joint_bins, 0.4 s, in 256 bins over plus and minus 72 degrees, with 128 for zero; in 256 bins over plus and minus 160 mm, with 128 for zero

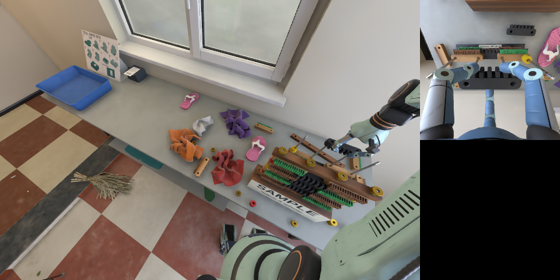R joints 33 24 96 4 57 -75, 404 -275 263, -6 1 -100, 77 63 -4, 48, tips 0 -31 146, 26 13 146, -32 18 147. Torso joints 277. Base. Camera 42 220 774, 54 8 -84, 14 -99 0

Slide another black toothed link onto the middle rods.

128 128 138 131 110 124 60 128 128 128 128 128 128 128 128 128 128 128 128 128
